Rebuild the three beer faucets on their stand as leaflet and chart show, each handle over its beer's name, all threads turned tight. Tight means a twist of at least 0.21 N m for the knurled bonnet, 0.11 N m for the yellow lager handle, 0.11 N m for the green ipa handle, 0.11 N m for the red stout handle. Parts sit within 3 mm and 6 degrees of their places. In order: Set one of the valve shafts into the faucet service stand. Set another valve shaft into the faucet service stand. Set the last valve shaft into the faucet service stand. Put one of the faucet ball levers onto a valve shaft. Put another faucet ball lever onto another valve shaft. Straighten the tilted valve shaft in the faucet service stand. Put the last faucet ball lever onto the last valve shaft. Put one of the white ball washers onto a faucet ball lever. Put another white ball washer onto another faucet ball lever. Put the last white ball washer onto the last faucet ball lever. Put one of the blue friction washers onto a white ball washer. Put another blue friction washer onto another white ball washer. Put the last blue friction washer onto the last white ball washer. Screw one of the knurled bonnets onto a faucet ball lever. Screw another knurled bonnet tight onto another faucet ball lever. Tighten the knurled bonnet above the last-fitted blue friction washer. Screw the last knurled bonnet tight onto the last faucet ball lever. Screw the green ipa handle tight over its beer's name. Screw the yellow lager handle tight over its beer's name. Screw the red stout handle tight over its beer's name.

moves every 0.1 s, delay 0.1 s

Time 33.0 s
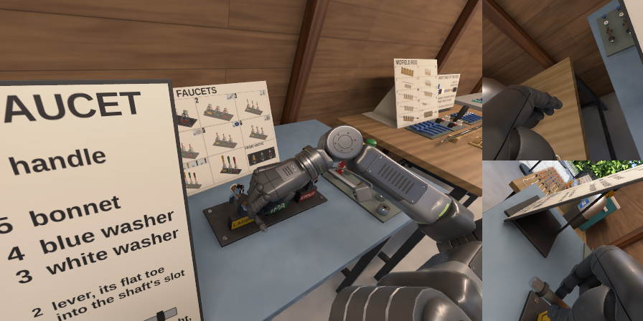C535 R516588326464593505419471449000t517537624i517559625m507545563r490543556l478542551e613575301 L403553228500600500570500429096t515512623i521394624m504394625r487393622l472396602e387548154 E455529

R495499507t500514495i501487495
R494499509
R495499509t500510497i501490497
R496499506t501503499i501497499
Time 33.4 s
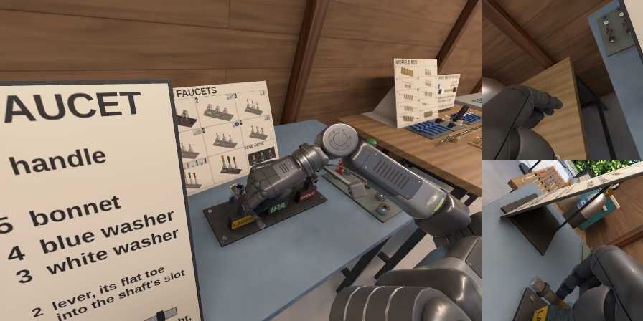C535 R514588328464593505419471449000t516537624i516559625m507545563r490543556l478542551e612574303 L403553228500600500570500429096t515512623i521394624m504394625r487393622l472396602e387548154 E455529

Rt501499500i501500500
Rt501499500i501501500
Rt500499500i500502500
Rt500498500i499502500
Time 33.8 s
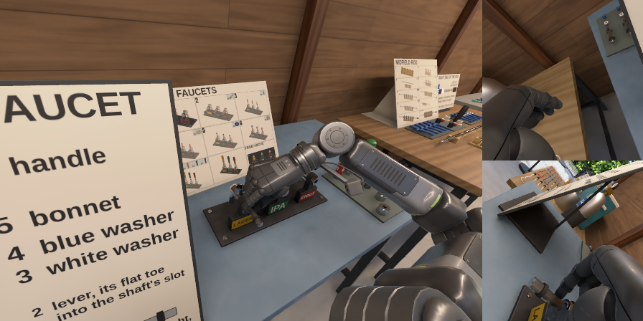C535 R514588329464593505419471449003t517535625i517561626m507545563r490543556l478542551e611573304 L403553228500600500570500429096t515512623i521394624m504394625r487393622l472396602e387548154 E455529

Rt500493500i499505500m500500502r500499501l500499501
Rt499492500i499506500m500501504r500500503
Ri500504500m500500505r500499504l501498505
R500500500i500502500m500498507r500497505l501499503
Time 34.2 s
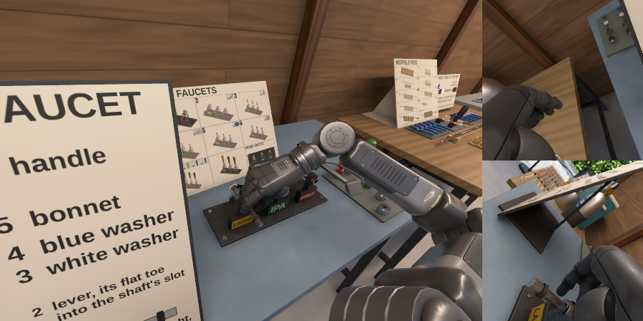C535 R514588329464593505419471449013t516528625i515567626m507546566r490543558l478541552e611573304 L403553228500600500570500429096t515512623i521394624m504394625r487393622l472396602e387548154 E455529

Rr500497504l501499505
Rm500499504r500498504
R500499498r500500502l500500504
R505499489m500500502r500500502l500500502
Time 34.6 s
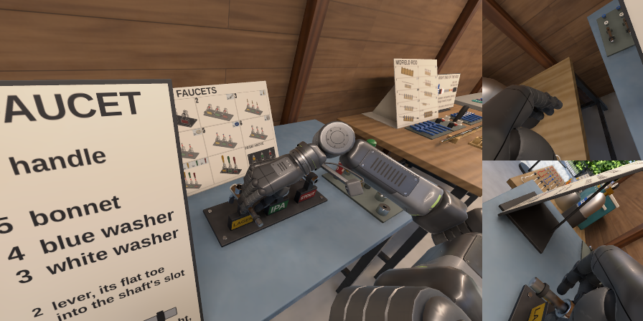C535 R514588329464593505419471449014t516527625i516568626m507543572r490539564l479539558e611573304 L403553228500600500570500429096t515512623i521394624m504394625r487393622l472396602e387548154 E455529

R511499479
R516500472r500501501
R516499472r500501501e510516472
R516500479e506516476
